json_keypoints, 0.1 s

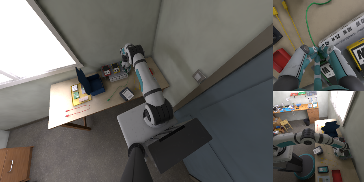R 700 -60 955, -16 4 -99, 98 -8 -16, 15, tips 0 -14 146, 13 -5 146, 13 10 148, -13 10 148, -12 -5 146. Base. Camera 1 158 1824, 41 -21 -89, -44 -90 0
{"arm": {"points": [719.2, -65.8, 1073.0, 682.5, -59.0, 957.6, 717.2, -61.9, 951.8], "thumb": [0.0, -14.3, 146.5], "index": [12.6, -4.5, 146.3], "middle": [12.8, 10.3, 147.8], "ring": [-12.6, 10.1, 148.0], "little": [-12.3, -4.5, 146.4]}, "base": [0.0, 0.0, 0.000]}

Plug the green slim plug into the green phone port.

{"arm": {"points": [720.4, -65.7, 1073.6, 691.1, -59.5, 957.0, 711.3, -61.2, 953.6], "thumb": [0.0, -14.2, 146.5], "index": [12.9, -4.3, 146.2], "middle": [4.8, 11.3, 145.8], "ring": [-5.7, 11.2, 146.6], "little": [-12.8, -4.4, 146.6]}, "base": [0.1, 0.0, 0.000]}
